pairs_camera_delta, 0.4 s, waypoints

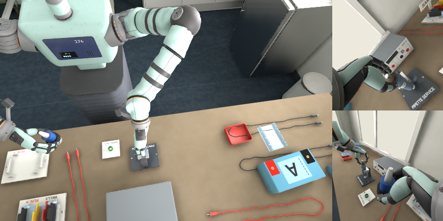R -392 96 646, 48 4 88, 59 72 -36, 37, tips 13 14 104, 18 63 105, 3 64 106. L -97 142 724, -3 46 89, -11 -88 45, 26, tips 13 -20 104, 18 -59 105, 4 -58 105. Base. Camera 875, 3 -46 -89

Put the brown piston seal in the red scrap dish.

R: position x=+0 y=+0 z=+0 grip=-16 thumb thumb_x=+0 thumb_y=+10 thumb_z=-1 index index_x=+0 index_y=-5 index_z=-1 middle middle_x=+0 middle_y=-4 middle_z=-1 | L: position x=+0 y=+1 z=+2 rotation rx=+0.0 ry=-0.3 rz=-0.4 grip=-12 thumb thumb_x=+0 thumb_y=-5 thumb_z=+0 index index_x=+0 index_y=+9 index_z=+0 middle middle_x=+0 middle_y=+6 middle_z=+0 | base forward=+0 left=+0 turn_left=+0.0
